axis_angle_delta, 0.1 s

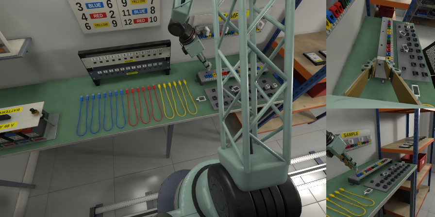R 708 -229 962, -2 -60 -80, -100 2 1, 31. Base. Camera 49 196 1579, 53 -12 -84, -22 -98 0

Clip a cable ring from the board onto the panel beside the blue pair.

position: 0.0 0.1 -0.9; rotation: -0.17 -0.60 0.78 1.3; gripper: 2.3
base: 0.0 0.0 0.0
